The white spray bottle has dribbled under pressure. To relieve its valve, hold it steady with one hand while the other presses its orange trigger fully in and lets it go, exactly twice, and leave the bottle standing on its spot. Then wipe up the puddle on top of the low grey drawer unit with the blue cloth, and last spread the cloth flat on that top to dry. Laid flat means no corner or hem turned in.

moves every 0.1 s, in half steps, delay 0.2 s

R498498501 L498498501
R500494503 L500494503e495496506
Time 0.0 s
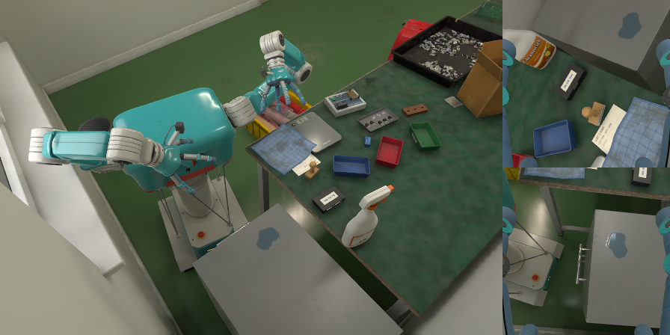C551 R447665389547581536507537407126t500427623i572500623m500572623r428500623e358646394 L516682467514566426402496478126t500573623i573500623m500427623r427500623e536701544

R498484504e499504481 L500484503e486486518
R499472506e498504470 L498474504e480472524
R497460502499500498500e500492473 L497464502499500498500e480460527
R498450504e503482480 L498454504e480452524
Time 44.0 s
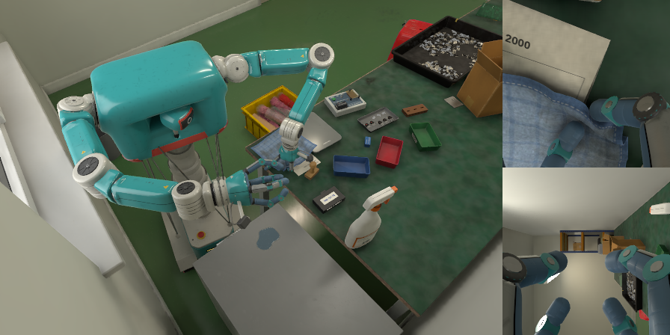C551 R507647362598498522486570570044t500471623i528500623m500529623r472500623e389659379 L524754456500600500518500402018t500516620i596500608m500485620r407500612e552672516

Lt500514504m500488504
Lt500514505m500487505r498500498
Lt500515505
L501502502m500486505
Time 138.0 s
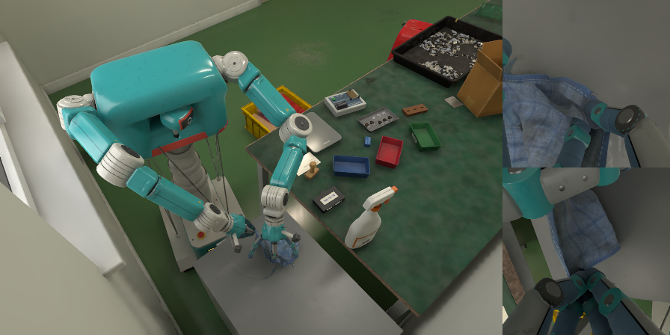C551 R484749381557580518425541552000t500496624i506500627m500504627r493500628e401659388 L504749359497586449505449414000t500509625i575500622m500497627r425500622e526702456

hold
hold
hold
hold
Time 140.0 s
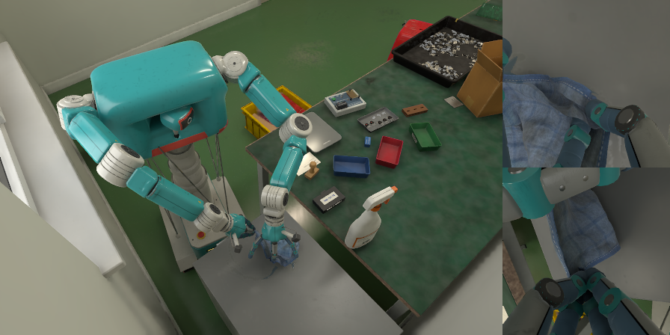C551 R484749381557580518425541552000t500496624i506500627m500504627r493500628e401659388 L504749359497586449505449414000t500509625i575500622m500497627r425500622e526702456

hold
hold
hold
hold
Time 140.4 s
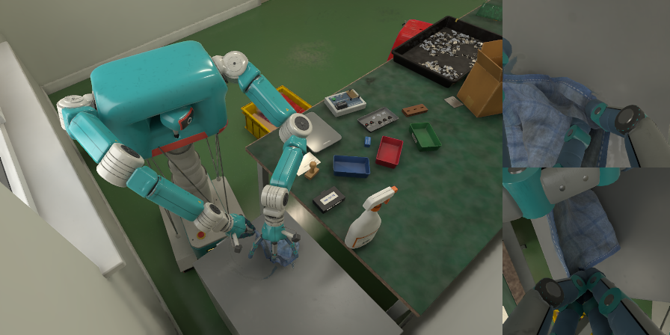C551 R484749381557580518425541552000t500496624i506500627m500504627r493500628e401659388 L504749359497586449505449414000t500509625i575500622m500497627r425500622e526702456

hold
hold
hold
hold
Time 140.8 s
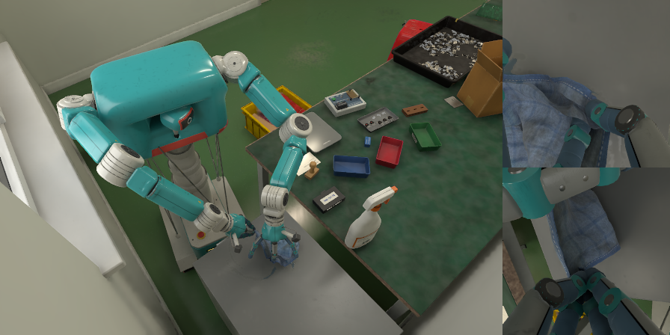C551 R484749381557580518425541552000t500496624i506500627m500504627r493500628e401659388 L504749359497586449505449414000t500509625i575500622m500497627r425500622e526702456

hold
hold
hold
hold
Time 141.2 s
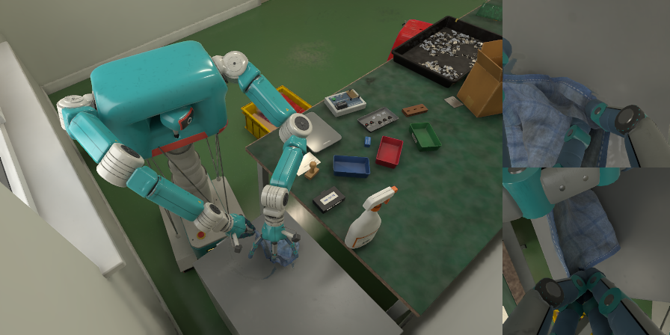C551 R484749381557580518425541552000t500496624i506500627m500504627r493500628e401659388 L504749359497586449505449414000t500509625i575500622m500497627r425500622e526702456

hold
hold
hold
hold
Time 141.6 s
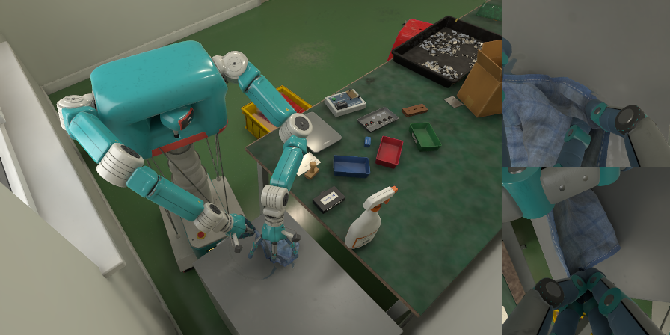C551 R484749381557580518425541552000t500496624i506500627m500504627r493500628e401659388 L504749359497586449505449414000t500509625i575500622m500497627r425500622e526702456

hold
hold
hold
hold
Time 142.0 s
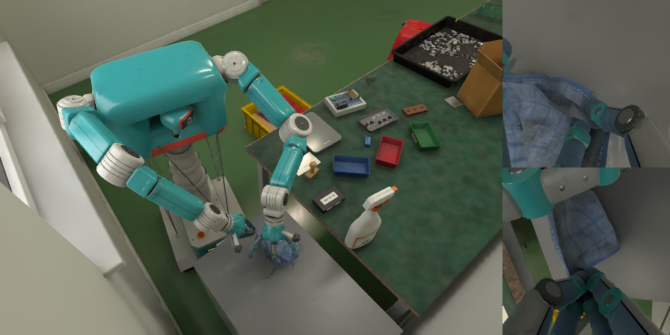C551 R484749381557580518425541552000t500496624i506500627m500504627r493500628e401659388 L504749359497586449505449414000t500509625i575500622m500497627r425500622e526702456

hold
hold
hold
hold
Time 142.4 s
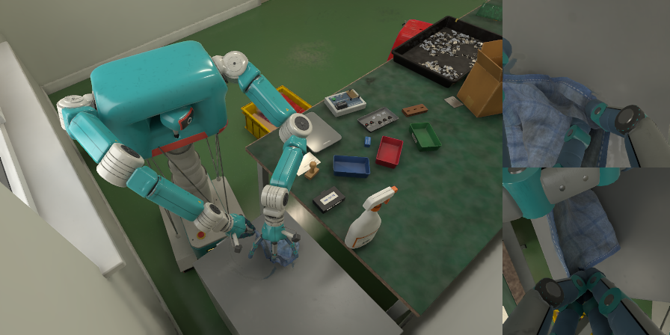C551 R484749381557580518425541552000t500496624i506500627m500504627r493500628e401659388 L504749359497586449505449414000t500509625i575500622m500497627r425500622e526702456

hold
hold
hold
hold
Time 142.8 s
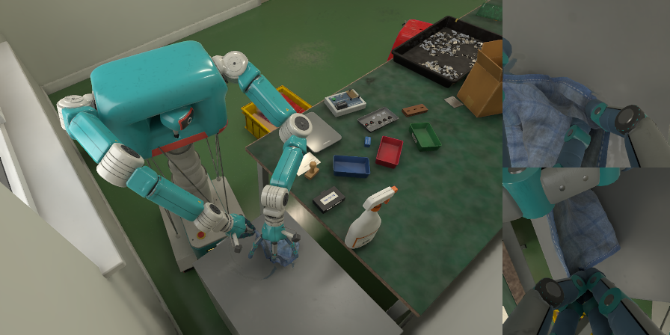C551 R484749381557580518425541552000t500496624i506500627m500504627r493500628e401659388 L504749359497586449505449414000t500509625i575500622m500497627r425500622e526702456

hold
hold
hold
hold
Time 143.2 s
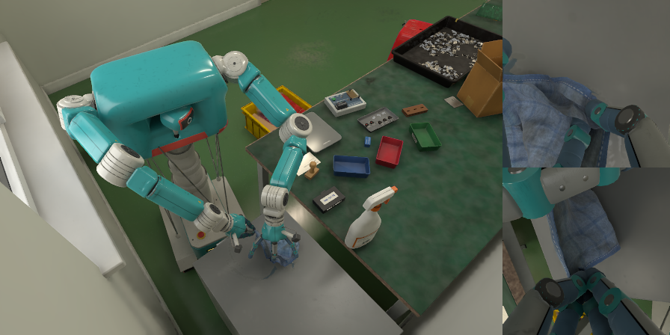C551 R484749381557580518425541552000t500496624i506500627m500504627r493500628e401659388 L504749359497586449505449414000t500509625i575500622m500497627r425500622e526702456

hold
hold
hold
hold
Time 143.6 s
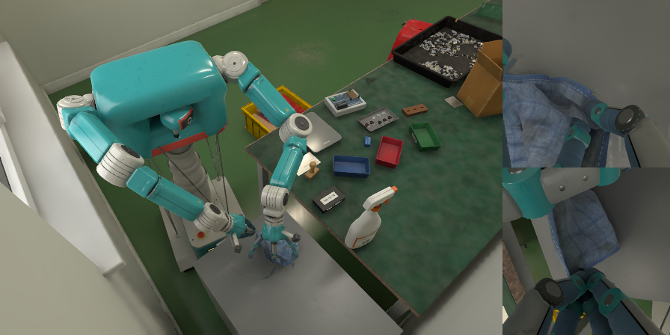C551 R484749381557580518425541552000t500496624i506500627m500504627r493500628e401659388 L504749359497586449505449414000t500509625i575500622m500497627r425500622e526702456

hold
hold
hold
hold
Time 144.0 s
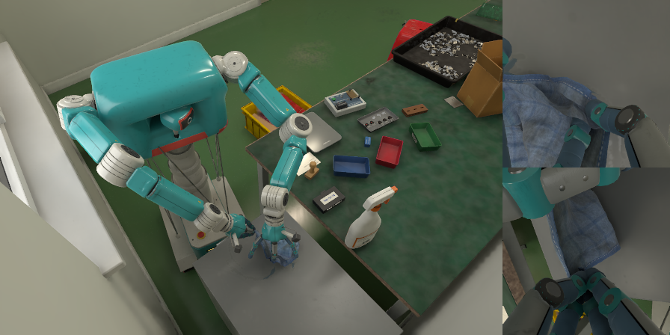C551 R484749381557580518425541552000t500496624i506500627m500504627r493500628e401659388 L504749359497586449505449414000t500509625i575500622m500497627r425500622e526702456

hold
hold
hold
hold
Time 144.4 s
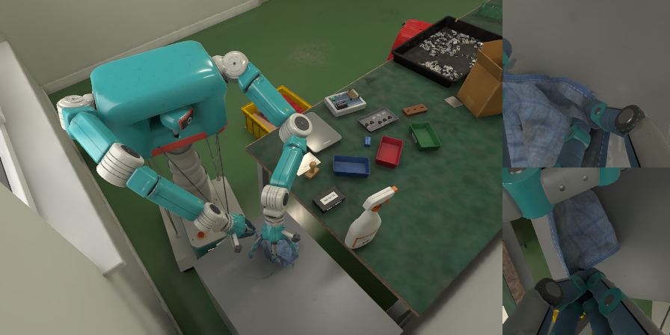C551 R484749381557580518425541552000t500496624i506500627m500504627r493500628e401659388 L504749359497586449505449414000t500509625i575500622m500497627r425500622e526702456

hold
hold
hold
hold
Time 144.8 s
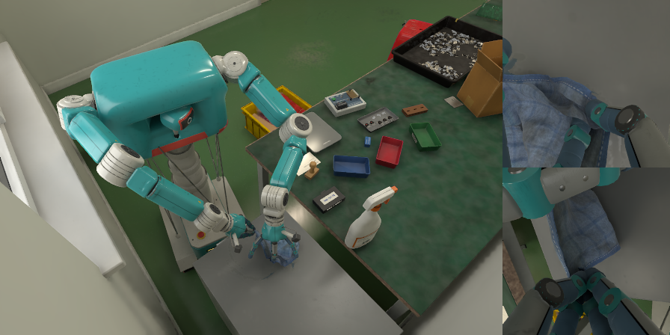C551 R484749381557580518425541552000t500496624i506500627m500504627r493500628e401659388 L504749359497586449505449414000t500509625i575500622m500497627r425500622e526702456

hold
hold
hold
hold
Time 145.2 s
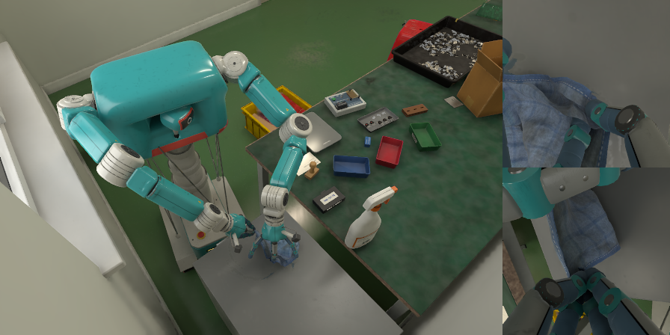C551 R484749381557580518425541552000t500496624i506500627m500504627r493500628e401659388 L504749359497586449505449414000t500509625i575500622m500497627r425500622e526702456

hold
hold
hold
hold
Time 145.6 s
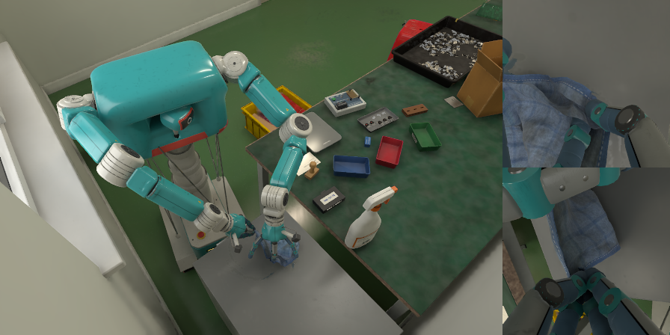C551 R484749381557580518425541552000t500496624i506500627m500504627r493500628e401659388 L504749359497586449505449414000t500509625i575500622m500497627r425500622e526702456

hold
hold
hold
hold
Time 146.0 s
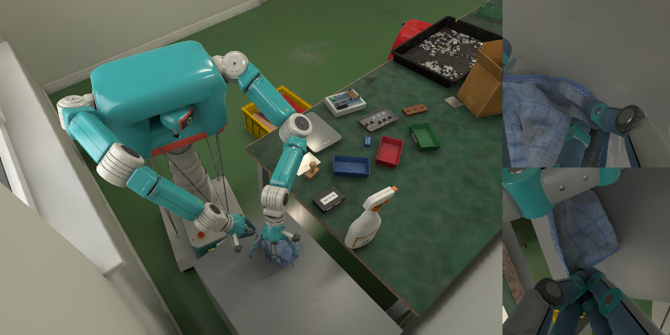C551 R484749381557580518425541552000t500496624i506500627m500504627r493500628e401659388 L504749359497586449505449414000t500509625i575500622m500497627r425500622e526702456

hold
hold
hold
hold
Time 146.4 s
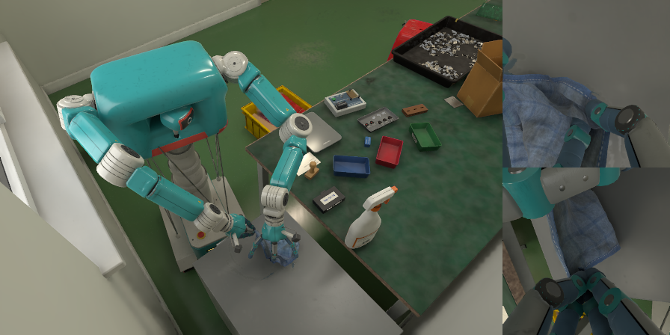C551 R484749381557580518425541552000t500496624i506500627m500504627r493500628e401659388 L504749359497586449505449414000t500509625i575500622m500497627r425500622e526702456

hold
hold
hold
R494500499501502502500 L494502499
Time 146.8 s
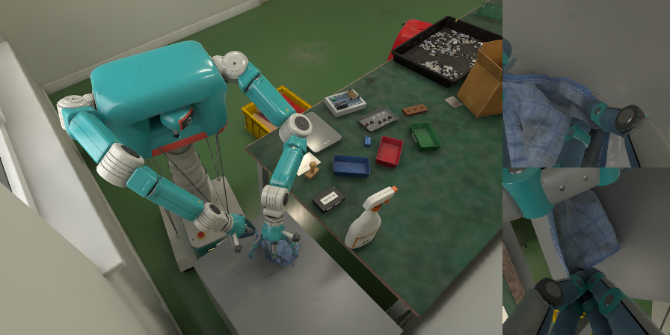C551 R484749381557580518425541552000t500496624i506500627m500504627r493500628e401659388 L504749359497586449505449414000t500509625i575500622m500497627r425500622e526702456

R487504495502504503500 L487506495
R479510491502506506500 L476510490500498500500
R471516486502510506500 L470516485
R462522485503514508500 L460522482
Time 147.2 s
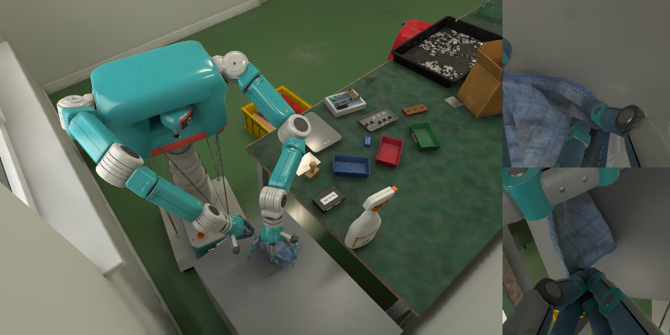C551 R482751380555582517425539554000t500496624i506500627m500504627r493500628e401659387 L501750357497586449505449414000t500509625i575500622m500497627r425500622e524703454

R457526484505514511500 L453524479500498500500
R457526481505514511500 L452524478498498501500
R457526481504514509500 L452524478498498501500
R457526481504516509500 L452526478
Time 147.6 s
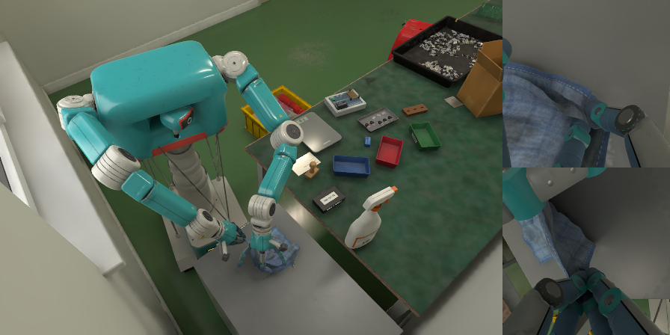C551 R473757376551585515429532563000t500496624i506500627m500504627r493500628e398660385 L492756353497586449507449414000t500509625i575500622m500497627r425500622e516706449

R457524481504514509500t500531474i453500456 L452524478
R459522480504510509500 L455522478500498503500
R462520481503508508500 L459520477
R468516483501506504500 L467516482
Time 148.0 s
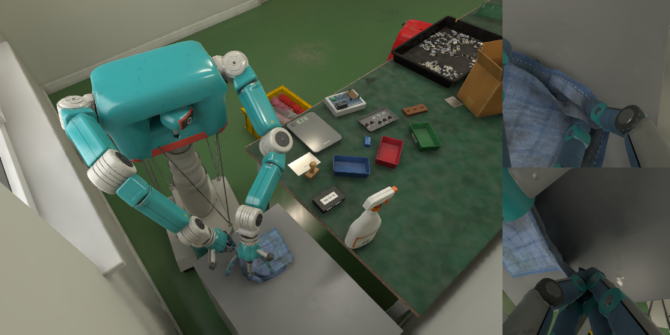C551 R464763371546588513434525571000t500496624i506500628m500504627r493500628e396661383 L482762347497586449508449414000t500509625i575500622m500497627r425500622e506707443

R475512489 L474512487
R483508493 L481508491
R489504495 L488502494
L493500497
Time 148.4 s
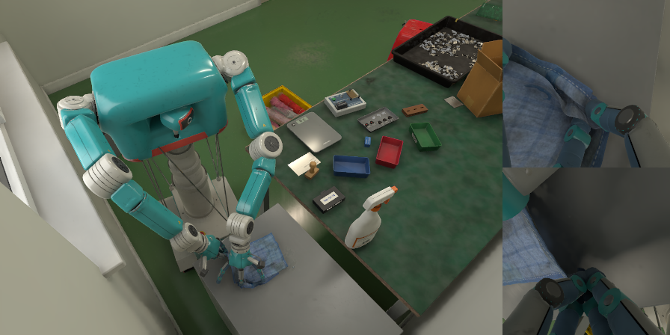C551 R458767368545588512436523573000t500496624i506500628m500504627r493500628e393663381 L476766344497586449509449414000t500509625i575500622m500497627r425500622e498707440

hold
R498496501
hold
hold
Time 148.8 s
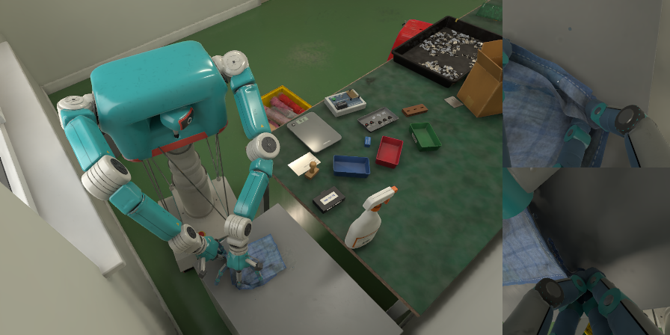C551 R457767368545589512436523573000t500496624i506500628m500504627r493500628e392663380 L475767343497586448509449414000t500509625i575500622m500497627r425500622e497707439

hold
hold
hold
hold
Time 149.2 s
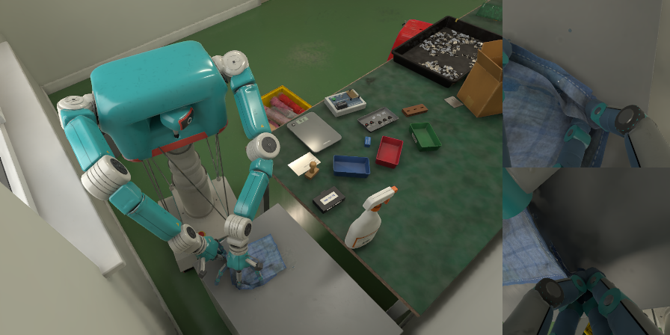C551 R457767368545589512436523573000t500496624i506500628m500504627r493500628e392663380 L475767343497586448509449414000t500509625i575500622m500497627r425500622e497707439

hold
hold
hold
hold
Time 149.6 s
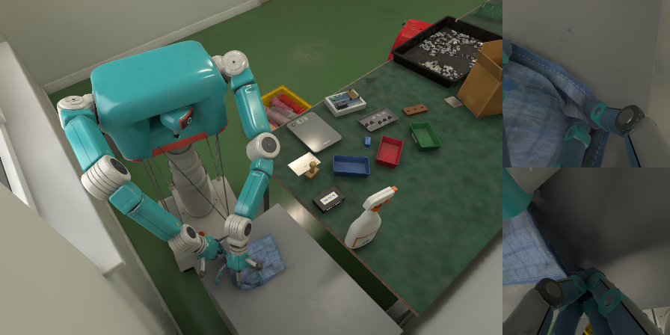C551 R457767368545589512436523573000t500496624i506500628m500504627r493500628e392663380 L475767343497586448509449414000t500509625i575500622m500497627r425500622e497707439

hold
hold
hold
hold
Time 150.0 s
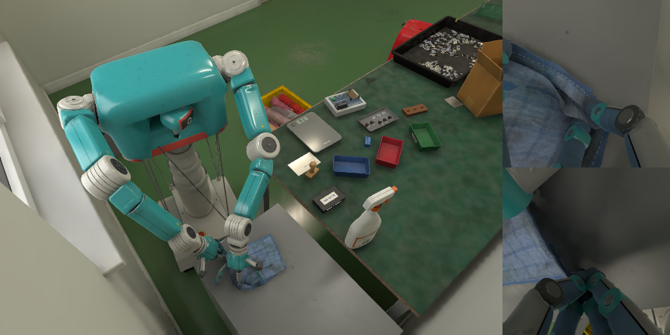C551 R457767368545589512436523573000t500496624i506500628m500504627r493500628e392663380 L475767343497586448509449414000t500509625i575500622m500497627r425500622e497707439

hold
hold
hold
hold
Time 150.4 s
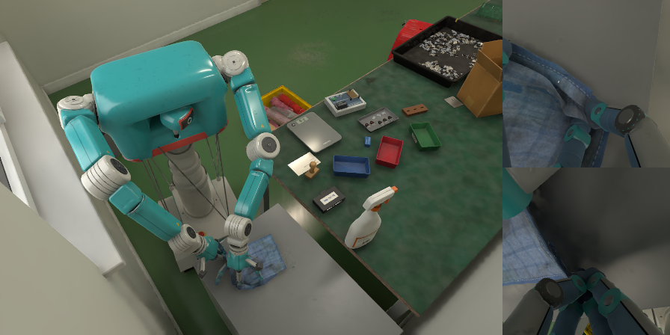C551 R457767368545589512436523573000t500496624i506500628m500504627r493500628e392663380 L475767343497586448509449414000t500509625i575500622m500497627r425500622e497707439

hold
hold
hold
hold
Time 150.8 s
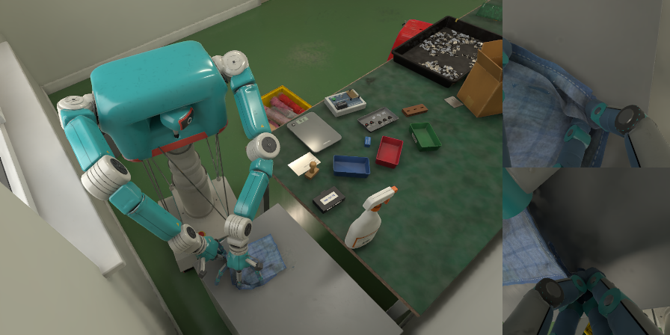C551 R457767368545589512436523573000t500496624i506500628m500504627r493500628e392663380 L475767343497586448509449414000t500509625i575500622m500497627r425500622e497707439

hold
hold
hold
hold
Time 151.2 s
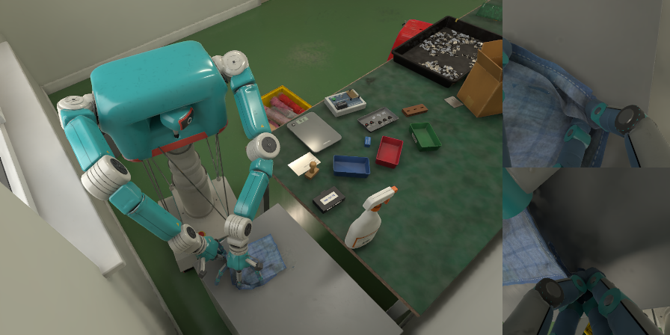C551 R457767368545589512436523573000t500496624i506500628m500504627r493500628e392663380 L475767343497586448509449414000t500509625i575500622m500497627r425500622e497707439

hold
hold
hold
hold
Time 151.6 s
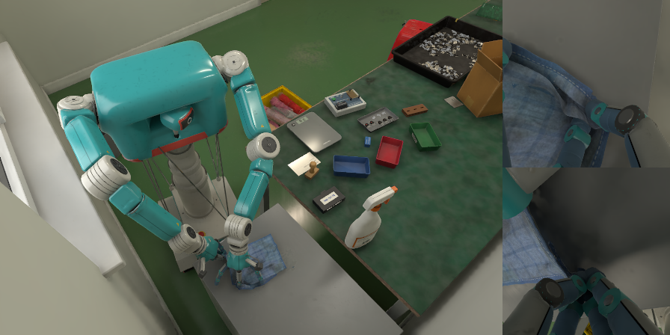C551 R457767368545589512436523573000t500496624i506500628m500504627r493500628e392663380 L475767343497586448509449414000t500509625i575500622m500497627r425500622e497707439

hold
hold
hold
hold
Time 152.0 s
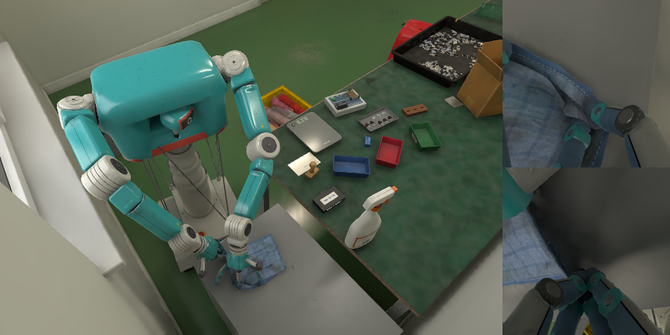C551 R457767368545589512436523573000t500496624i506500628m500504627r493500628e392663380 L475767343497586448509449414000t500509625i575500622m500497627r425500622e497707439

hold
hold
hold
hold
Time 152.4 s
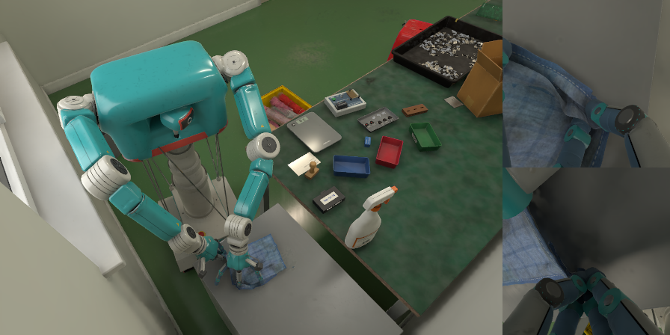C551 R457767368545589512436523573000t500496624i506500628m500504627r493500628e392663380 L475767343497586448509449414000t500509625i575500622m500497627r425500622e497707439

hold
hold
hold
hold
